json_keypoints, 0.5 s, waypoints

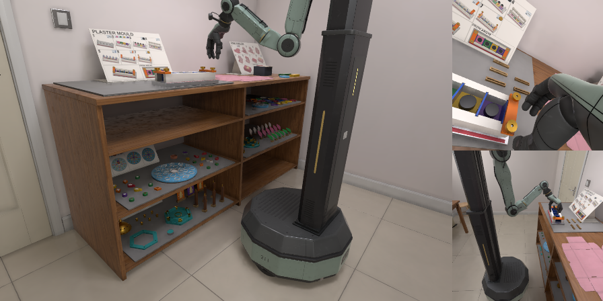R 525 101 1036, 1 0 -100, 93 -36 1, 50, tips 20 22 149, 31 90 150, 9 91 150, -14 49 80. Base. Camera -509 1182 1045, 61 -71 -35, -75 -66 2
{"arm": {"points": [523.5, 100.6, 1155.5, 492.1, 113.4, 1035.2, 557.4, 88.3, 1035.8], "thumb": [19.6, 21.6, 148.7], "index": [31.0, 90.4, 149.7], "middle": [8.6, 90.9, 149.6], "ring": [-13.6, 48.6, 79.7]}, "base": [0.0, 0.0, 0.000]}

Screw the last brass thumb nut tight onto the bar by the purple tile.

{"arm": {"points": [481.3, 91.1, 1220.7, 449.3, 103.6, 1100.5, 514.5, 78.6, 1100.9], "thumb": [19.8, 21.1, 148.9], "ring": [-13.7, 48.8, 79.4]}}
